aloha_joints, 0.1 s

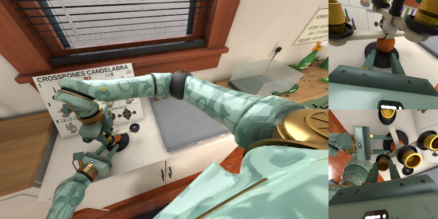R joints 83 13 -77 95 -148 123 162, 464 -9 147, 0 1 -100, 81 -59 -1, 28. L joints 18 20 -38 98 64 -29 150, 499 0 27, 57 -76 -30, -80 -60 0, 41. Torso joints 278. Base. Head -37 48. Camera 152 -47 551, 54 -40 -74, -60 -80 0
[0.319, 0.341, -0.658, 1.715, 1.109, -0.504, 2.612, 0.37, 1.452, 0.232, -1.348, 1.659, -2.586, 2.146, 2.825, 0.26, 0.278, 0.000, 0.000, 0.000, -0.639, 0.833]

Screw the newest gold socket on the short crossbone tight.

[0.321, 0.334, -0.660, 1.697, 1.099, -0.518, 2.619, 0.37, 1.452, 0.233, -1.344, 1.649, -2.581, 2.141, 2.814, 0.00, 0.277, 0.000, 0.000, 0.000, -0.638, 0.834]
